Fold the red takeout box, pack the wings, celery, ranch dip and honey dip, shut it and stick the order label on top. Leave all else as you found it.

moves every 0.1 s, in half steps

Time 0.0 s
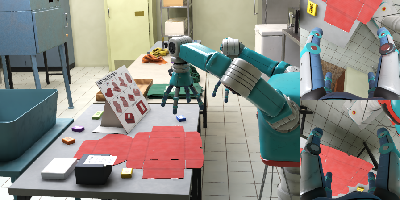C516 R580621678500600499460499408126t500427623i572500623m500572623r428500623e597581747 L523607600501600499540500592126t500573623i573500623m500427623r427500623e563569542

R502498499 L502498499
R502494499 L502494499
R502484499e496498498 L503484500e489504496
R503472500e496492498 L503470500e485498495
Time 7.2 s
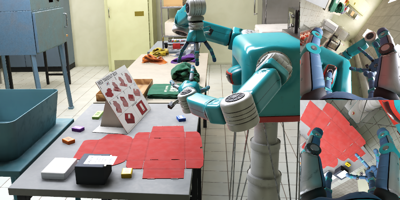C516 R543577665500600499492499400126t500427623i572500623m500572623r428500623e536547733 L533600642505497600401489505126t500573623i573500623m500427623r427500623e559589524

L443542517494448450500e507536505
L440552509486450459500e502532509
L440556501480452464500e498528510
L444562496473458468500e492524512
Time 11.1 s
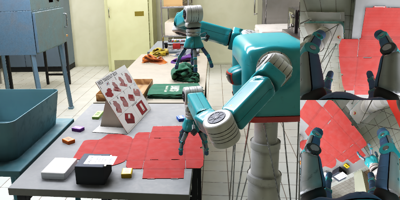C516 R539586666500600500502500400126t500427623i572500623m500572623r428500623e536549737 L534654616500599511425507435116t500565624i565500624m500435624r435500624e549608540

R457596521500470500500e491556529 Lt500492500i489500500m500511500r511500500
R459596519500470500500 Lt500494500i489500500m500511500r511500500
R459594519500470500500 Lt500495500i489500500m500511500r511500500
R457592521498470501500 Lt500495500i489500500m500511500r511500500
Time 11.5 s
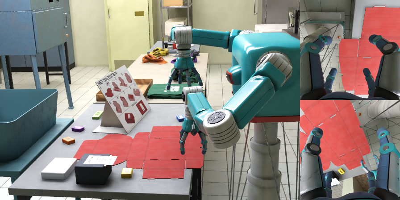C516 R529608671500600500524500403126t500427623i572500623m500572623r428500623e534562743 L534654616500599511425508435094t500556624i552500624m500448624r448500624e549608540

R457594521498472501500 Lt500494500i489500500m500511500r511500500
R459594519500472500500 Lt500492500i489500500m500511500r511500500
R459594519500470500500 Lt500491500i488500500m500512500r512500500
R457596521500470503500 Lt500491500i488500500m500512500r512500500
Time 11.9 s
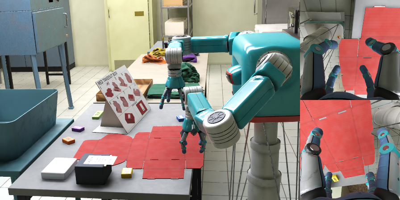C516 R520627675501600500543500410126t500427623i572500623m500572623r428500623e535575746 L534654616500599511425507435076t500548624i541500624m500459624r459500624e549608540

R460594521500470503500 Lt500491500i488500500m500512500r512500500
R459594519500470500500 Lt500488500i494500500m500506500r506500500
R460588518500474500500 Lt500488500i494500500m500506500r506500500
R476552512500484500500 Lt500493499i497500499m500503499r503500499
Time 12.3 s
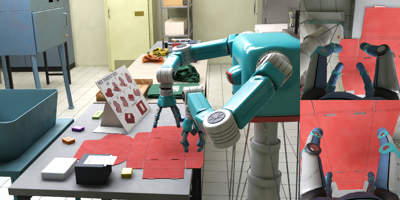C516 R510651681500600500564500423126t500427623i572500623m500572623r428500623e536587747 L534654616500599511425507435050t500534624i529500624m500471624r471500624e549608540

R495514504 Lt500492497i485500495m500515495r515500495
Lt500496500i499500500m500501500r501500500
R502496499500500503500 Lt500494498i492500497m500508497r508500497
Lt500487495i485500493m500515493r515500493
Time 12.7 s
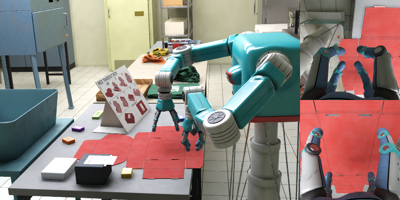C516 R509653681500600500566500425126t500427623i572500623m500572623r428500623e536588747 L534654616500599511425507435036t500527622i522500622m500478622r478500622e549608540

R503496500500500500500 Lt500500501i504500501m500495501r496500501
R503502500 L503504500
R501534502 L501528502498500504500m500488505
R501566502 L501556502499500508500i506500502r494500502
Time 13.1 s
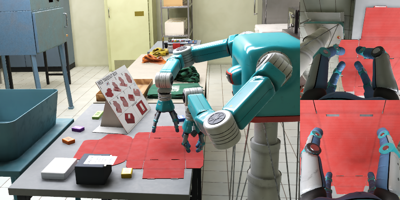C516 R509656681500600500566500425126t500427623i572500623m500572623r428500623e536590746 L534657616499599510425506435037t500526623i524500622m500475622r476500622e549609540

R501572502 L503570503501498510500
R501564502 L503568503502498512500m500499500
R501548502 L503550500504500507500
R500534500 L503534500505500503500
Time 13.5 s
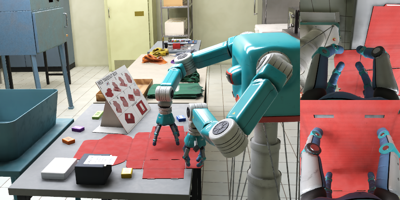C516 R508671682500600500566500425126t500427623i572500623m500572623r428500623e538598744 L534671617493599512425502434040t500527623i526500623m500474623r474500623e554616540

R502526499 L503528500506500500500
R503524500 L500526500506500500500
L500516500
R501514502
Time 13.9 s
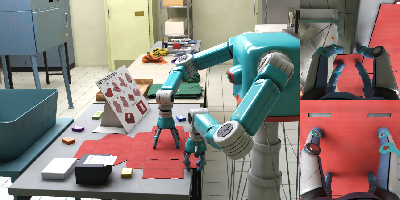C516 R508674681499600500566501425126t500427623i573500623m500573623r427500623e539600743 L535675617492598516425504435039t500527623i526500623m500474622r474500623e557617539

hold
Lm500499502
hold
R501516502 L501512507m500498503
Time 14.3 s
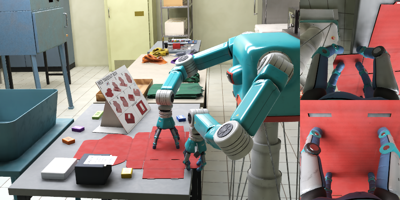C516 R508674681499600500566500425126t500427623i574500623m500573623r427500623e539600743 L535675617492598516425504435039t500527623i526500623m500474622r474500623e557617539

R501518502t500502501i498500501 L500508516
L501506523
L501504523502498499500m500494503
Rm500499501 Lt500501501m500492504
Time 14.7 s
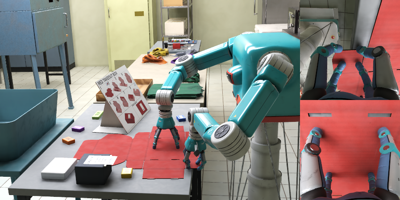C516 R508674681499600500566501425126t500427623i574500623m500573623r427500623e539600743 L535675620492599515425504434035t500527623i530500624m500478622r474500623e555619542

Lm500491504
Ri497500501 Li496500499m500490504
Lm500489503
Rm500498500 L502504509503500497500i495500499m500488504
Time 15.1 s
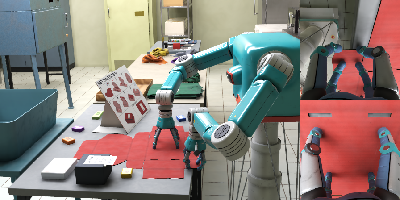C516 R508674681499600500566500425126t500427623i573500623m500573623r427500623e539600744 L535675620492598515425504434035t500527623i530500624m500478622r474500623e555619542

Rt500503501 L502496509516500497500i494500499m500487504
L502486509531500497500t500501500m500487503
Ri496500502 L501474507539500496500i493500499m500492501
Rm500498501 L501466507540500497500i492500498m500503498
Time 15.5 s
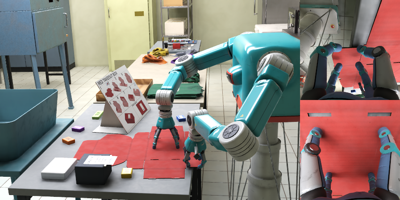C516 R508674681499600500566501425126t500427623i574500622m500573622r427500623e539600744 L535672620494594532425517436049t500528624i531500624m500466626r474500623e561616535

L501462510540500497500t500499500i490500498m500507498
L500458513537498497500i489500497m500507498
Rt500504502m500497502 L500458521523498499500i488500497
Ri495500503r501500501 L502460533507500499500i487500496
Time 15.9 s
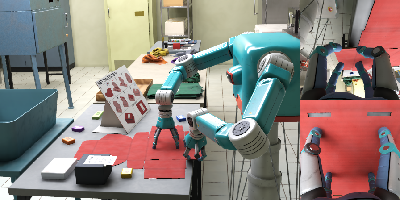C516 R508674682499600500566501425126t500426623i574500623m500573623r427500623e539600744 L535663622495585552425532441041t500527623i532500624m500473623r474500623e566612528

L503462553490500501500i486500496
Ri494500502 L504468570474500501500i485500496
L504482578470498502500t500501500i485500496
L505502583472498501500i485500497
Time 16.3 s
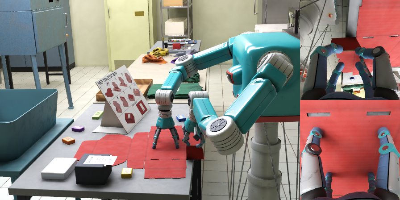C516 R508674682499600500566500425126t500426623i574500623m500573623r427500623e539600744 L535655635492593535425517436036t500522621i526500622m500473623r474500623e551614542

Rt500505501i494500502r501500500 L508524577482500497500
Rm500497501 L509538569492500497500t500505503e481540579
Ri493500502 L504534557t500501501i498500500
Rt500505502 L504542551i502500501
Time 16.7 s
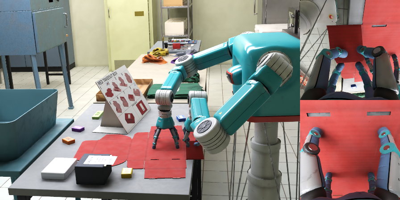C516 R508674682499600500566500425126t500426622i574500622m500573623r427500623e539600744 L537664649493596529425514435041t500527624i516500620m500473623r474500623e544622561

L502552543i504500502
Ri493500503 L500552531i506500502
Rt500506502i492500503 L500532516i508500502
Li507500502
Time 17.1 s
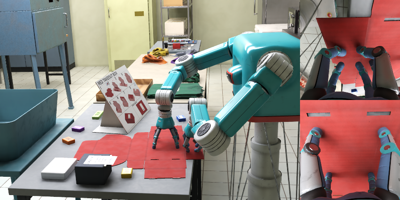C516 R508674682499600500566500425126t500427623i574500622m500573623r427500623e539600744 L537672654492596529425514435040t500526623i520500621m500473623r474500623e545626567

Rt500506503m500496502 Li508500502
Li509500502
Ri492500504 L501502502i511500503
L502474499i511500503
Rt500507502 L500440494i512500503
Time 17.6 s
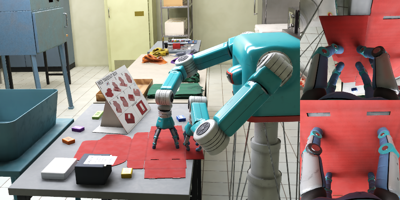C516 R508674682499600500566501425126t500427623i573500623m500573623r427500623e539600743 L538670655493596529425514435041t500527623i526500623m500473623r474500623e545625568

Ri492500503 L498420491502498499500
Rm500496501 L497422487i502500501
L486436465497498497500i496500500
Ri491500503r502500501 L474454438493500495500i495500499
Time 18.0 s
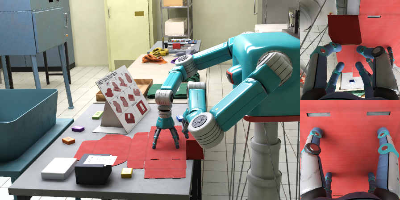C516 R508674682499600500566501425126t500427623i573500623m500573623r427500623e539600743 L535653648494596527426514434041t500527624i531500624m500473623r474500623e540618565

L465474416490502495500i495500499e506468437
L459490409489502493500
L452500407488502492500
Ri491500502 L443506412489502493500
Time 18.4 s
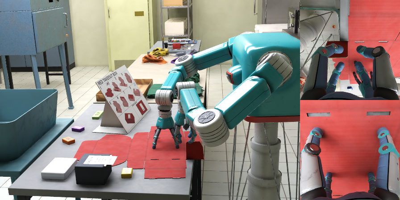C516 R508674682499600500566501425126t500427623i573500623m500573623r427500623e539600743 L526651628499598519426512434041t500527624i527500623m500473623r474500623e542611550

L427518436493500495500
Rt500507502 L412528465495500497500
Ri491500503 L403534485
Rm500496502 L400538496
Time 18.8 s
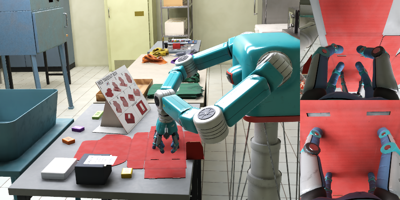C516 R508674682499600500566501425126t500427623i573500622m500573623r427500623e539600744 L507658621501599516426512434041t500527624i527500623m500473623r474500623e541607549

L399538499
L401538501
Rt500508503i491500504m500495502 L402538499498500501500
L407540498
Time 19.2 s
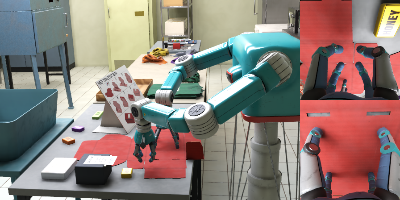C516 R508674682499600500566500425126t500427623i573500623m500573623r427500623e539600744 L485667621502599516426512434041t500527624i527500623m500473623r474500623e535608560

L436542499
L470542502
L490532506
L498518513
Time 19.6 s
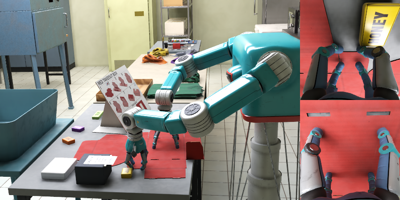C516 R508674682499600500566501425126t500427623i573500623m500573623r427500623e539600743 L478674622501599516426511434041t500527624i527500623m500473623r474500623e533609569

L500508518
L501506520
L503506516
hold
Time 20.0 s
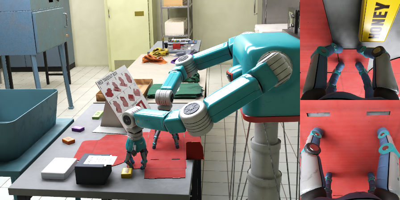C516 R508674682499600500566501425126t500427623i573500623m500573623r427500623e539600743 L478674624501599514426510433041t500527623i528500623m500473623r474500623e532609571

Li498500500
Rr503500502
Ri491500503 L502504512504500499500t500499500
L502496509519500497500i497500500
Rr503500501 L502486509534500497500t500499499
Rt500507503 L502476506538500499500
